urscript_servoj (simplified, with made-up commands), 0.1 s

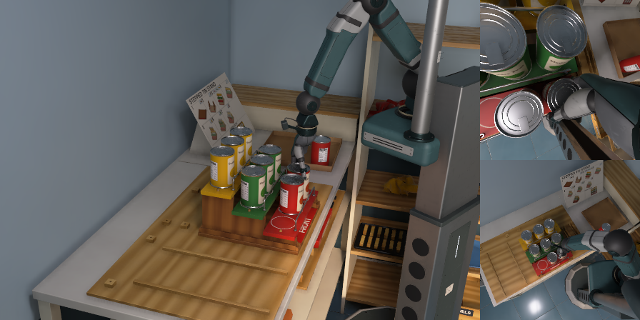R joints -62 31 126 23 91, 215 368 164, -53 29 -80, 70 -38 -60, 87, tips 18 29 127, 24 128 112, 4 134 117. Torso joints 805. Base. Camera -896 1641 969, 68 -61 -41, -67 -75 1
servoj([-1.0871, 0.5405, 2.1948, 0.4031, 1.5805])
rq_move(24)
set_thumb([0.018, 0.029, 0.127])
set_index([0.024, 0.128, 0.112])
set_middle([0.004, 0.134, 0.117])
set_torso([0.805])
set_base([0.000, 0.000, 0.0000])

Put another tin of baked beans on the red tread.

servoj([-1.0873, 0.5204, 2.1991, 0.4184, 1.5805])
rq_move(65)
set_thumb([0.021, 0.058, 0.119])
set_index([0.023, 0.115, 0.120])
set_base([0.000, 0.000, -0.0002])
